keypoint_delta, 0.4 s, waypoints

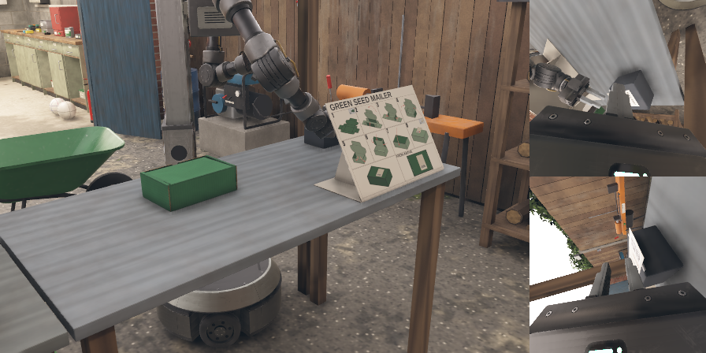R 246 454 1856, 28 14 95, -5 99 -13, 26. L 79 401 1951, 34 84 -43, 17 39 90, 0. Base. Camera 574, -1 34 94, 100 2 0

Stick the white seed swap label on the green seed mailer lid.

R501551471456487508468487512 L500500500501502504499498496 B500500500
